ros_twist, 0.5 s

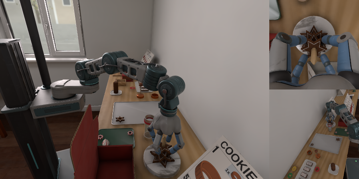R 462 -534 94, 0 0 -100, 49 -87 0, 60, tips 0 -40 157, 40 0 157, 0 39 157, -40 0 157. Base. Camera 190 -887 540, 33 85 -42, 94 -35 2

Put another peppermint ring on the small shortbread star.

twist: {linear: {x: 0.000, y: 0.000, z: 0.043}, angular: {x: 0.00, y: 0.00, z: 0.00}}
gripper: {position: 0.051}
thumb: {thumb_x: 0.000, thumb_y: 0.013, thumb_z: 0.000}
index: {index_x: -0.017, index_y: 0.000, index_z: 0.001}
middle: {middle_x: 0.000, middle_y: -0.016, middle_z: 0.000}
ring: {ring_x: 0.016, ring_y: 0.000, ring_z: 0.000}
cmd_vel: {linear: {x: 0.000, y: 0.000}, angular: {z: 0.000}}
